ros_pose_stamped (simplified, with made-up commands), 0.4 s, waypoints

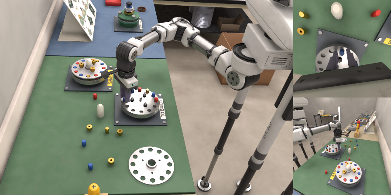R 701 -24 930, 0 0 -100, 47 -88 0, 27. Base. Camera 743 895 1729, -11 -75 -65, -99 7 8
pose: {position: {x: 0.7009, y: -0.0238, z: 0.9297}, orientation: {x: -0.970, y: -0.244, z: 0.000, w: 0.002}}
gripper: {position: 0.0266}
base: {forward: 0.0000, left: 0.0000, turn_left: 0.000}

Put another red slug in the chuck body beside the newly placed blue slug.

pose: {position: {x: 0.7385, y: -0.0434, z: 0.9542}, orientation: {x: -0.971, y: -0.240, z: -0.001, w: -0.002}}
base: {forward: -0.0006, left: -0.0004, turn_left: -0.001}
